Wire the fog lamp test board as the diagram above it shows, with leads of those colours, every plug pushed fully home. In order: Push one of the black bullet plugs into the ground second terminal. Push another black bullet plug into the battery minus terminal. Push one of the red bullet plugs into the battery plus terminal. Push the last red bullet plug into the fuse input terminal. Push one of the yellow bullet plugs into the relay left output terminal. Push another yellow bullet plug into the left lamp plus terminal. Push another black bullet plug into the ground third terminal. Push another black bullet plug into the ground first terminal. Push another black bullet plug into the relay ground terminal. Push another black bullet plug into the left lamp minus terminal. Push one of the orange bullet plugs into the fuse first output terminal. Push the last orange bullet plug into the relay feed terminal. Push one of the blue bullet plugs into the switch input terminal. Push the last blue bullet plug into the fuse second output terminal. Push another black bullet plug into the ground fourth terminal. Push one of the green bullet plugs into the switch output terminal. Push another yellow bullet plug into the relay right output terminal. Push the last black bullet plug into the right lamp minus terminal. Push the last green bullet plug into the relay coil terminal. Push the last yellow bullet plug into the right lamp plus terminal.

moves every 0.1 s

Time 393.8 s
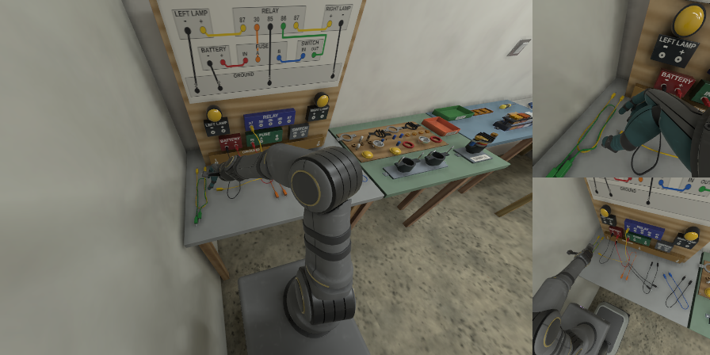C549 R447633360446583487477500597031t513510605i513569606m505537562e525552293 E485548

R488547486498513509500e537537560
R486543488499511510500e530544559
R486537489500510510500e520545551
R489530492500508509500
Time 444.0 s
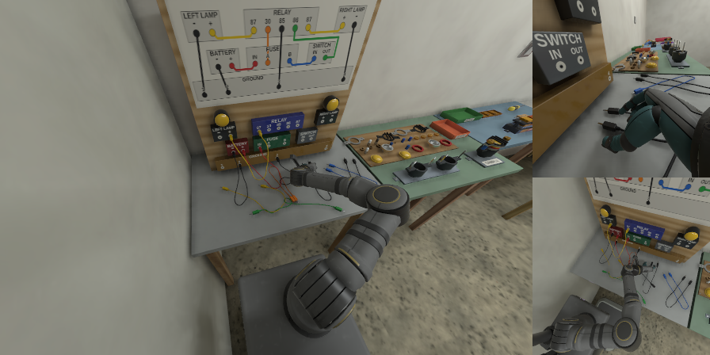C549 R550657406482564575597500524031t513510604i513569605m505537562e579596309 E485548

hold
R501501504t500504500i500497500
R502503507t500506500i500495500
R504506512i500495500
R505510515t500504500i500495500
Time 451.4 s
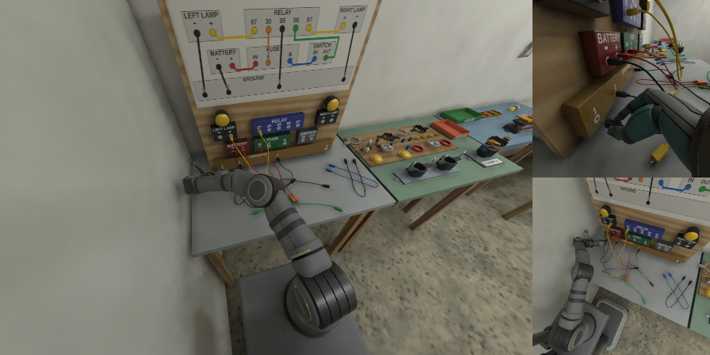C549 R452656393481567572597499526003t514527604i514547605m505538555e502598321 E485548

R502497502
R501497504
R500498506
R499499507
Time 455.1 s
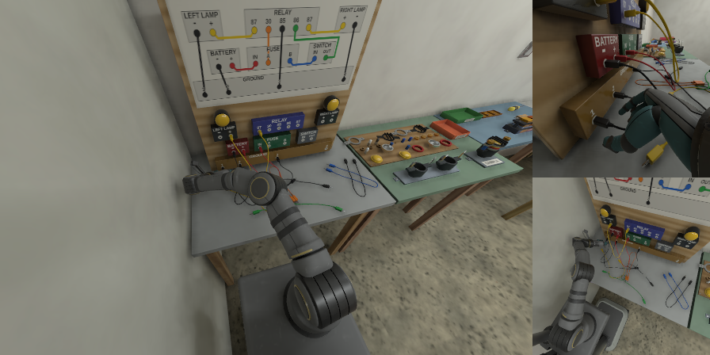C549 R453654391480568570596501526030t512510604i513568606m505536560e505595322 E485548

R519455465486490495500m500500503
R520447469482488493500
R520444475481487492500
R519443478480486491500
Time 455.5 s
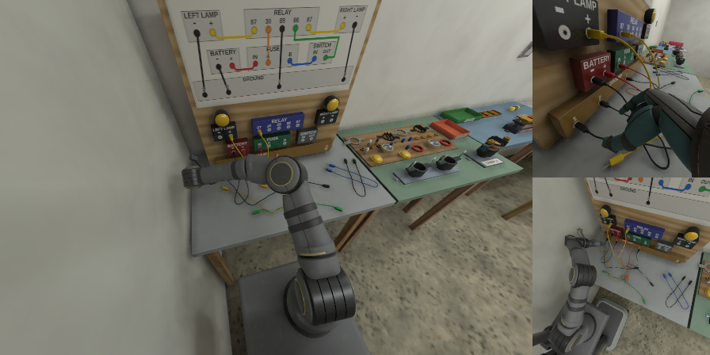C549 R458639380477580556593500537030t512510605i512569605m505536562e517580320 E485548

R519444481480485490500
R520447483481485490500e527473486
R523453485481485489500
R528460487482486489500
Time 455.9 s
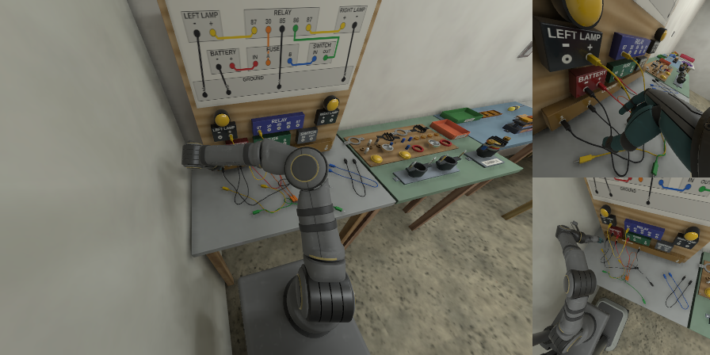C549 R464623373479592534585500552030t512510605i512569605m505536562e526570315 E485548

R533468490482486488500
R538475492483485487500
R543483494483485486500
R548490496484485486500
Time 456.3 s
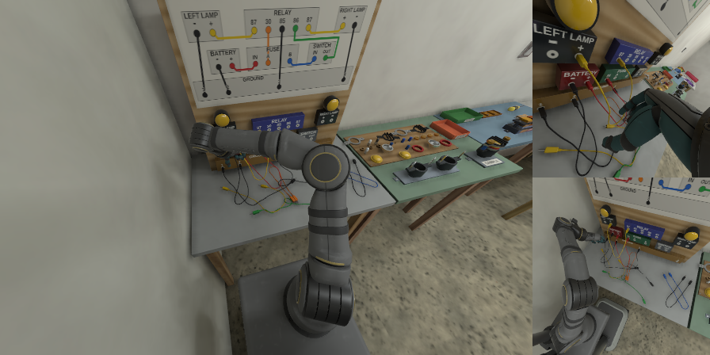C549 R476614370489599513576500565030t512510605i512569605m505536562e534565311 E485548

R552498499485486485500
R556505501485486485500e530498492
R560511503486486484500e531500493
R564516505486486484500
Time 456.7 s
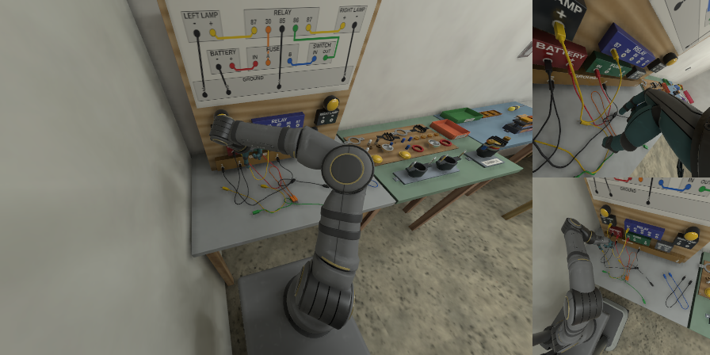C549 R493615369504600496565500576030t512510605i512569605m505536562e543563308 E485548

R565521506488486483500
R565525507489486484500
R565529508490487484500
R564530509491488485500
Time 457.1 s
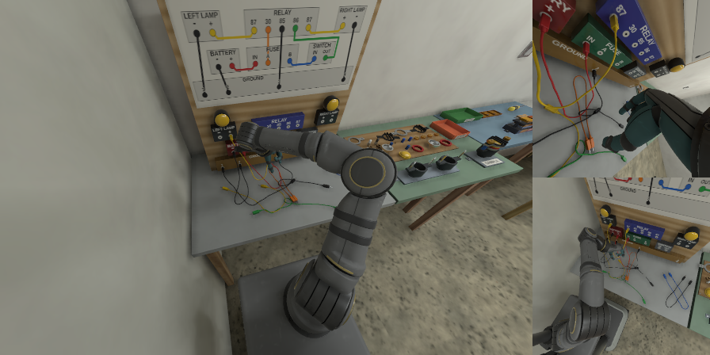C549 R514622370523596486552500585030t512510605i512569605m505536562e553564305 E485548

R564532509491488485500e524507494
R564532508492489484500e522507494
R564532508493489484500e521508495
R563532508494488484500e519507495
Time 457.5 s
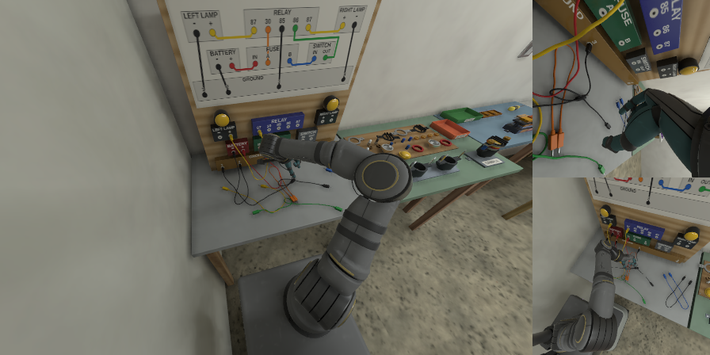C549 R535632373541589481541500591030t512510605i512569605m505536562e560566303 E485548

R563533508494488484500e518508495
R562533508494488484500e516509497
R560534508495489485500e515510499
R555535507496490486500e514513502
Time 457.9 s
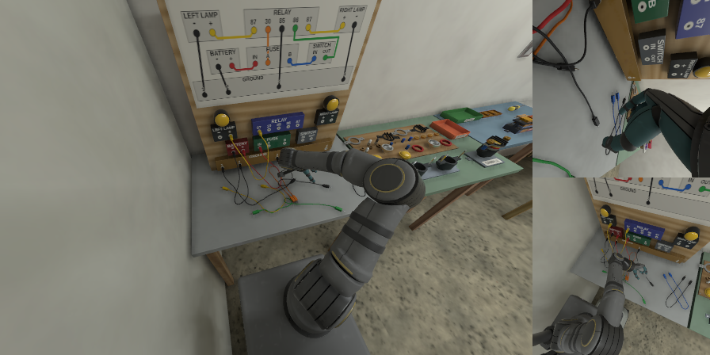C549 R556642376558579482529500596030t512510605i512569605m505536562e565568302 E485548

R544537507497492489500
R531536506
R518532505499497496500
R509525504
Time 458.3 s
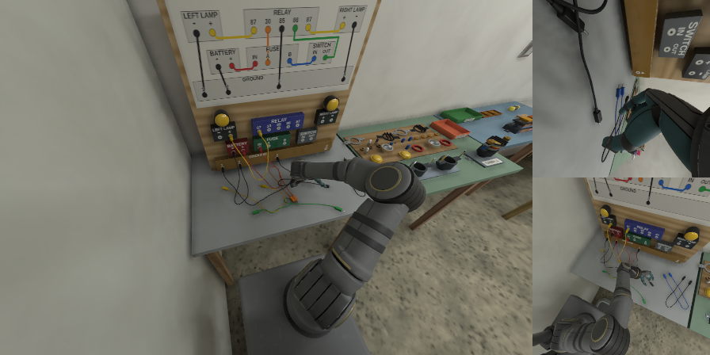C549 R568653377567573484523500597030t512510605i512569605m505536562e568574304 E485548

R504515503
hold
hold
hold
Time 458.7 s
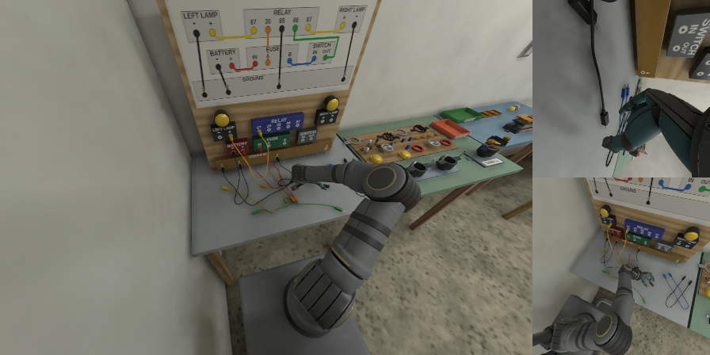C549 R569657378568572485522500598030t512510605i512569605m505536562e569576306 E485548

hold
hold
hold
R499500501
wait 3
R502501502500501500500t500503500i500497500
R504503504t500505500i500495500
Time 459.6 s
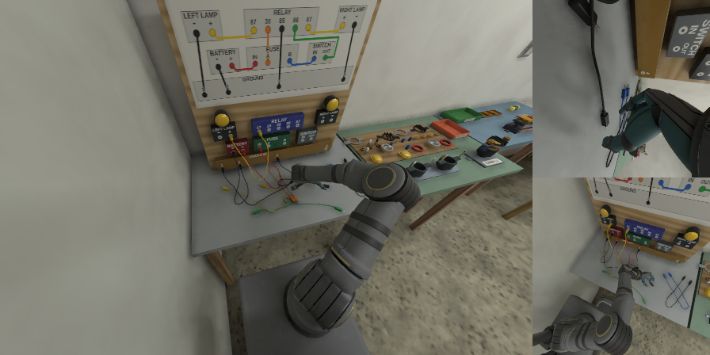C549 R569657378568572484522500598030t512510605i512569605m505536562e568576306 E485548

R507507506500502500500i500495500
R507511507500502500500t500505500i500495500
R506514505t500504500i500494500
R504514503t500504500i500494500e503512506
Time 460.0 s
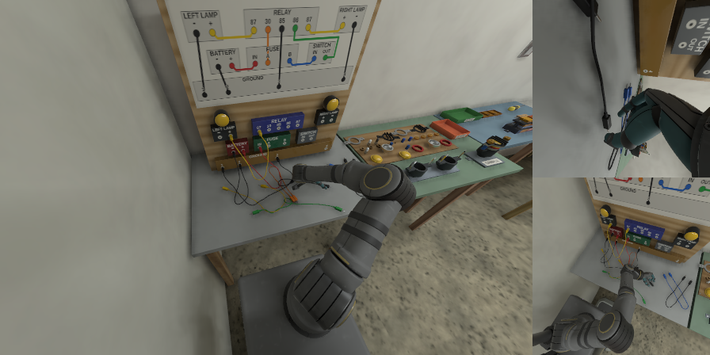C549 R571660380567572483524500597021t513516605i513562606m505536562e569578308 E485548

R501512502t500504500i500494500
R500509501t500504500i500494500
Rt500505500i500494500
R500503500t500505500i500494500
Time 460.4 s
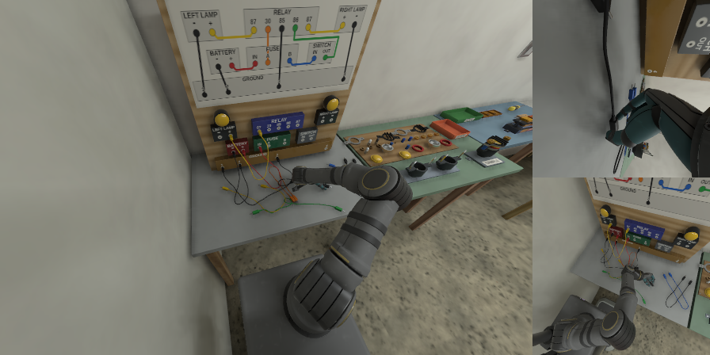C549 R571663381567572483524500597012t513520605i513555606m505536562e569581310 E485548

Rt500505500i501494500
Rt500505500i501494500
Rt500505500i501493500
Rt500505500i501493500
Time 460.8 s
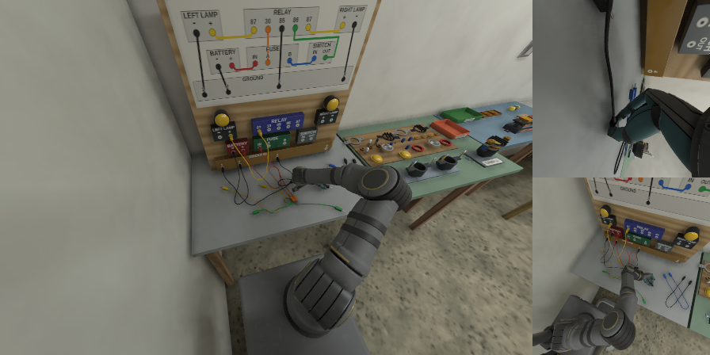C549 R571664381567572483524500597004t513526605i513549606m505536562e569581310 E485548

Rt500502500i501495499
Rt500506498i501492497m500500499
Rt501511496i501490496m500500497
Rt501511497i501493497
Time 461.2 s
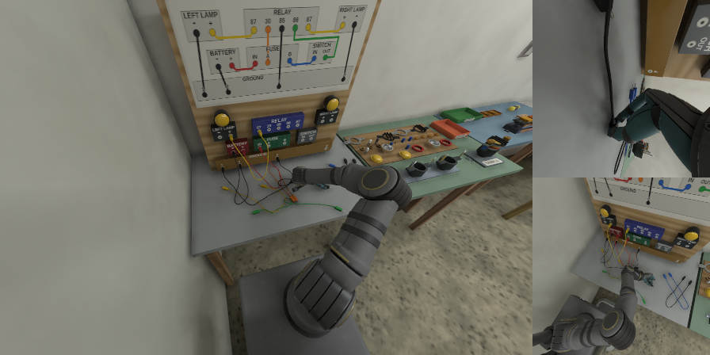C549 R571664381567572483524500597003t512525605i514545606m505536561e569581310 E485548

Rt501509497i501496498m500500497
Rm500500497
hold
Rm500500498
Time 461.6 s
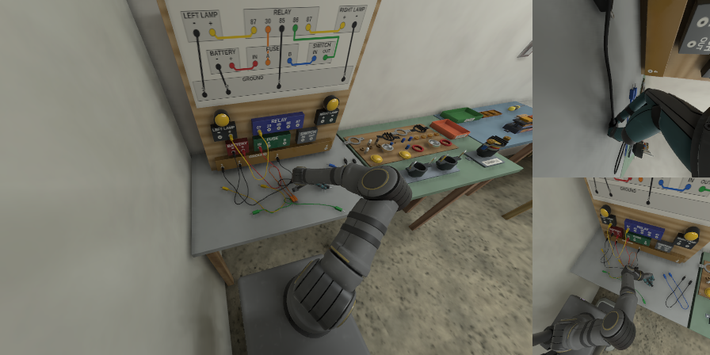C549 R571664381567572483524500597003t512525605i514545606m505536558e569581310 E485548

R500497500
R500491500500499500500
R500482500501497500500
R499471500501495500500
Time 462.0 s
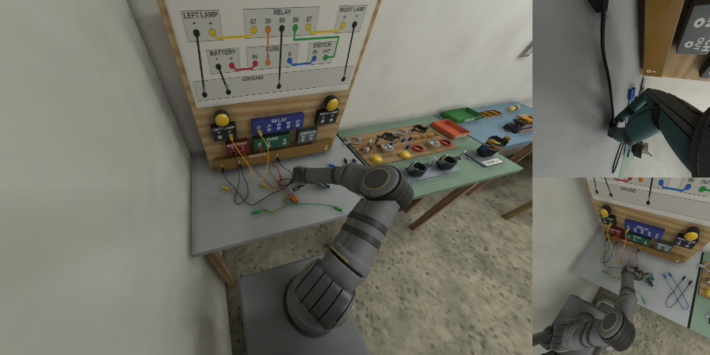C549 R571661380567572484524500597003t512525605i514545606m505536557e569579308 E485548

R495464501500491500500e501476479
R490460502500485500500e501473474
R484461504500479500500t502509498m500501499
R481465505500476500500
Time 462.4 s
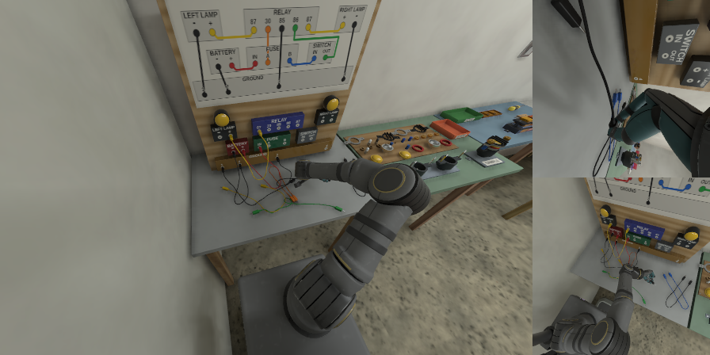C549 R569651381569572491513500599003t512525605i514545606m505536556e569571301 E485548

R479469505500475500500
R478473506500475500500
R478476506500475500500e499484477
R478478506500474500500e501487478
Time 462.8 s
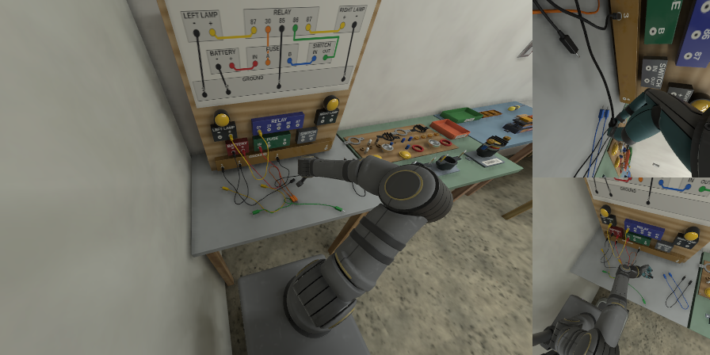C549 R563642383568572510486500599004t513525605i514545606m505537556e568564293 E485548

R478478506500474500500e501489479
R478479507500474500500e500490480
R478479507500475500500e498491482
R478479507500475500500e497492484
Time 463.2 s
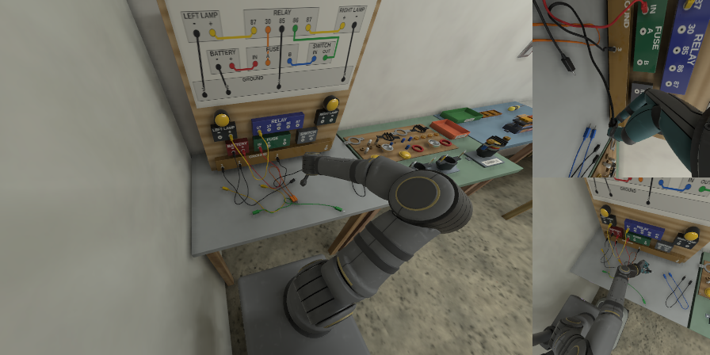C549 R555634386562572531456500590004t513525605i514545606m505537556e568561287 E485548

R478479507501475500500e495491485
R478479507500474500500e484485487
R480482507500476500500e471480490
R482487506499479500500e452474496
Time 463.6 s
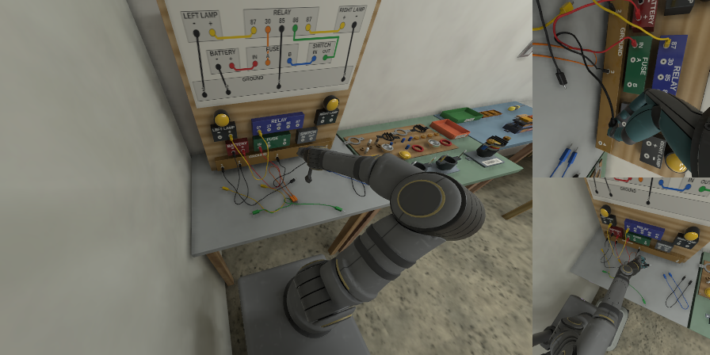C549 R547628389552572547433500574004t513525605i514545606m505537556e564557283 E485548

R485486506500482500500e438474499
R486483506501483501500e442479500
R484478507502481501500e459488500
R482477506501478501500
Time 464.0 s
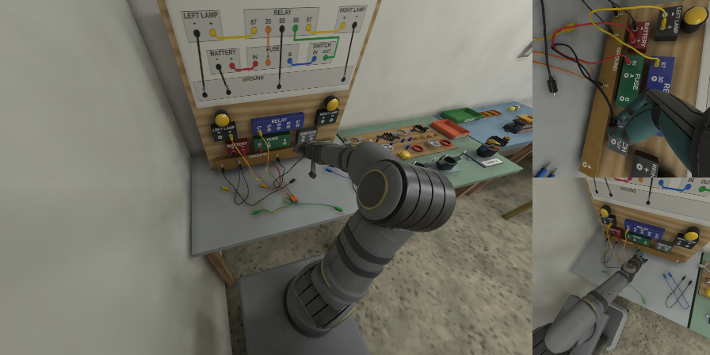C549 R542623391541572556419500559003t513525605i514545606m505537556e547550283 E485548

R481478507500476500500
R481480507499475500500
R480481508499475500500
R480481509500475500500
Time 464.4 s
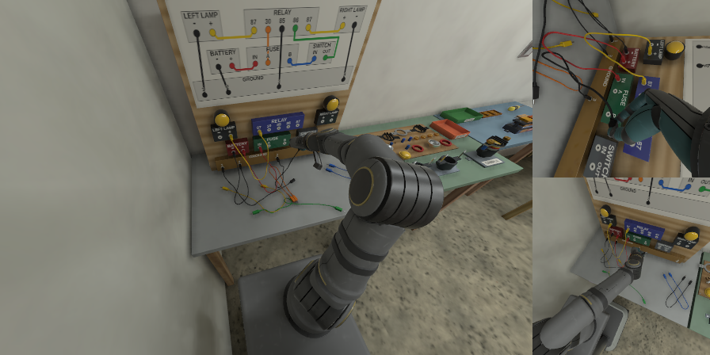C549 R535616394524572565407500536003t513525605i514545606m505537556e546550284 E485548

R480481510500474500500
R480482511500474500500
R480483513500474500500
R480485516500475500500
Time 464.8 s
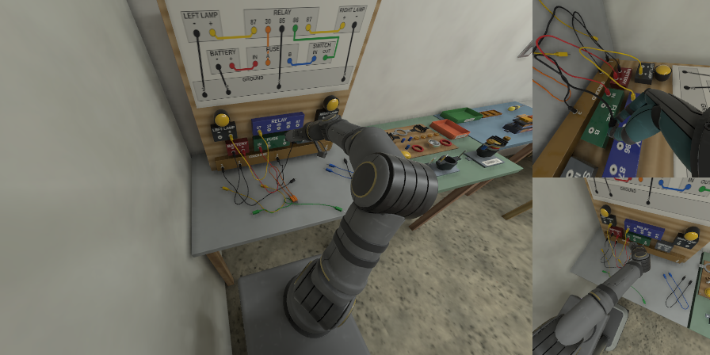C549 R529611397508572569401500511003t513525605i514545606m505537556e549553290 E485548

R480490521500475500500t502510497i500496498
R482496526500477500500
R486504528500482500500t503511497i501495498
R490509527500487500500t502512497i501494497m500500499
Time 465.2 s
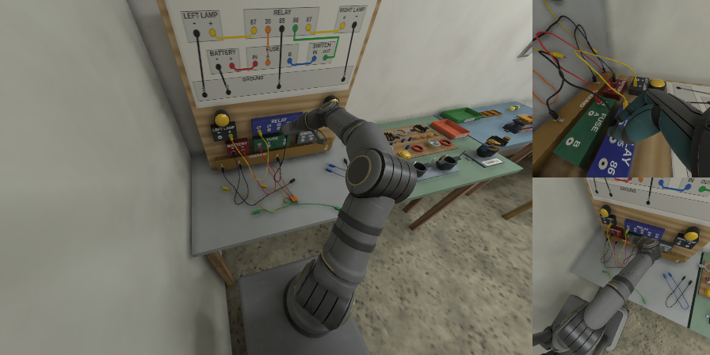C549 R521608404488572568402500482003t514526604i514545606m505537556e553561302 E485548

R494510522500492500500t501513497i501492497m500500498
R496508517500495500500t501514496i502491496
Rt501511497i501494498m500500498
Rt500508498i500497498m500500499
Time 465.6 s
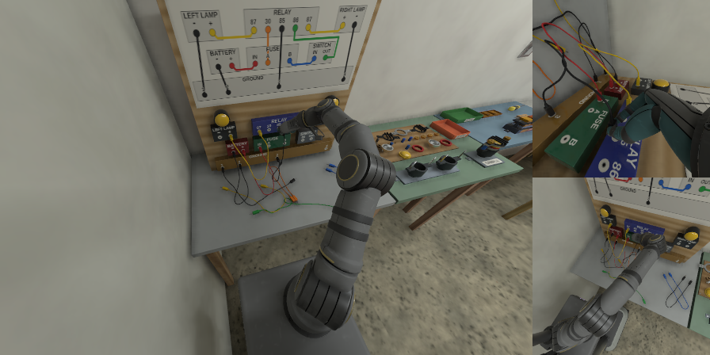C549 R520611410482572567403500475003t514526605i514545606m505537554e553569310 E485548

Rm500500501
Rt500509497
hold
hold
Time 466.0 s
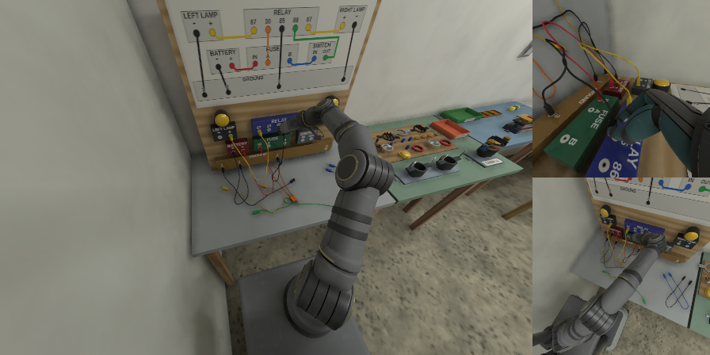C549 R519611411482572567403500475003t514525605i514545606m505537554e553569310 E485548

R499500501
R496501501
R494502502
R494502503
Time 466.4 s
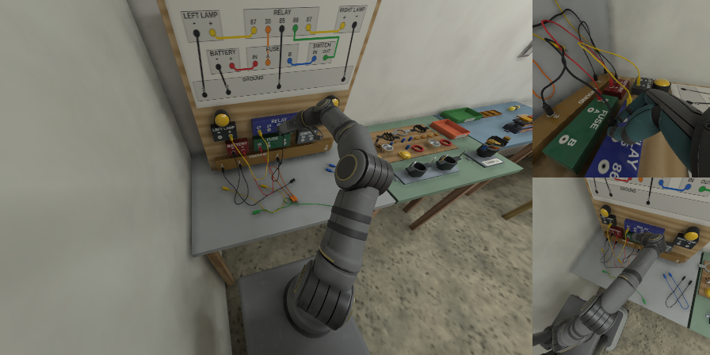C549 R519612411482572567403500475003t514525604i514545606m505537554e553569311 E485548

R495501504
R497500506
R498499506
R499498507
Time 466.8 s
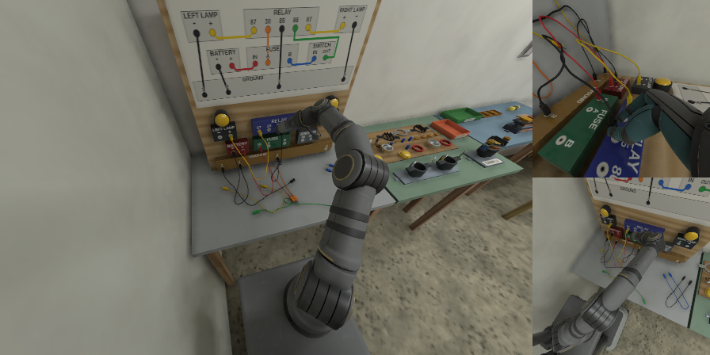C549 R517612412482572567403500475003t514525604i514545606m505537554e552570312 E485548

hold
hold
R500499502t500510498i501495498
Rt499512497i501494497
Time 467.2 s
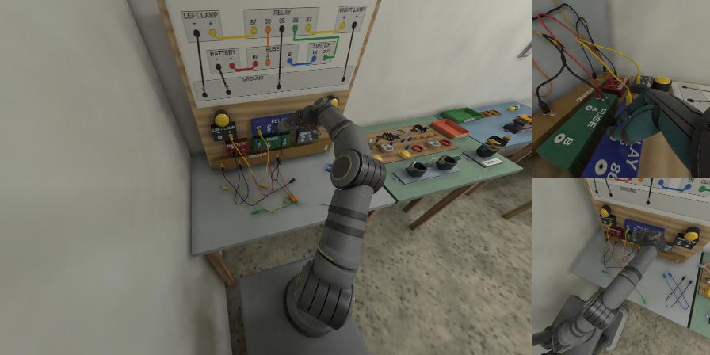C549 R517611414482572567403500475003t514526604i514545606m505537554e551571313 E485548

Rt499513497i501493497m500500499
R500500501t500515496i502491496
Rt500514496i502491496
Rt500513496i502491496m500500499
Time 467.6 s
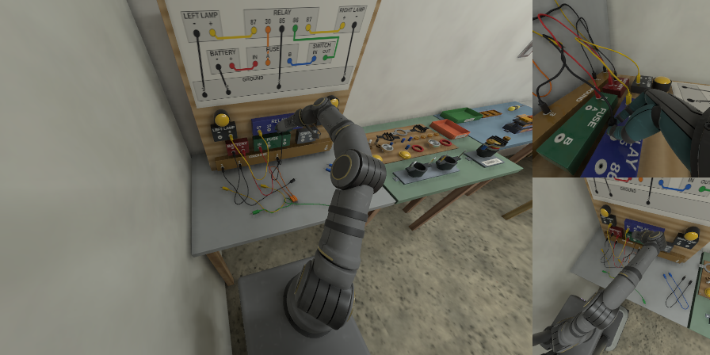C549 R517611414482572567403500475003t514526605i514545606m505537554e551571313 E485548

Rt499513496i501491496
hold
hold
R500500504t500518493i502488494
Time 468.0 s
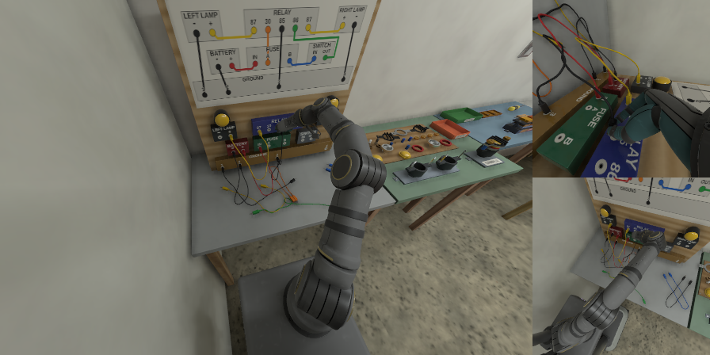C549 R517611414482572567403500475003t514526605i514545606m505537553e551571313 E485548

R500500506t501527489i504479489m500500501
R499500509t502530485i506473484
R499500510t502529486i506471483m500501500
R499501511i506470483m500500499
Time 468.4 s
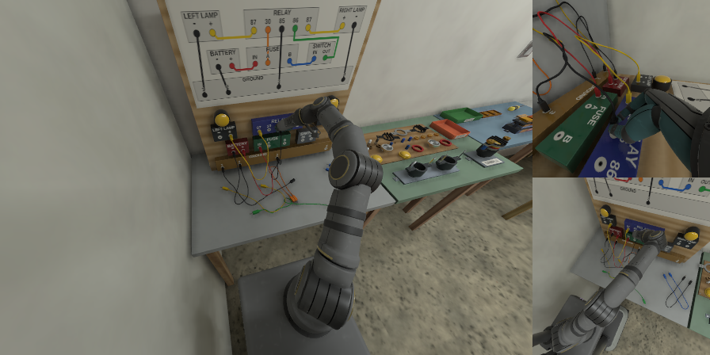C549 R517611415482572567403500474000t514529604i514547606m505538554e551573315 E485548

R500501510t501527487
R501501510
R502502511
R502502512
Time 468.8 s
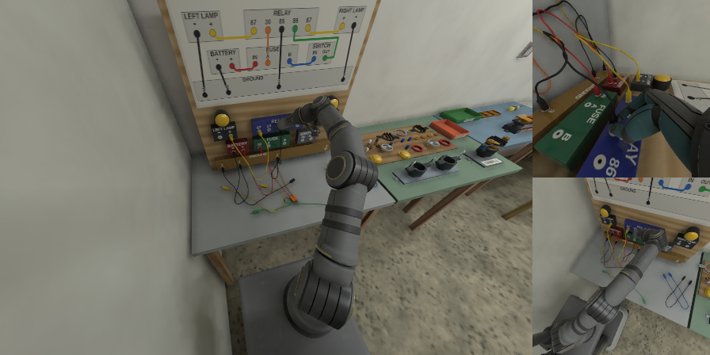C549 R517611417482572567403500474000t516529604i514547606m505538553e550575317 E485548

R502503513
hold
hold
R502502509
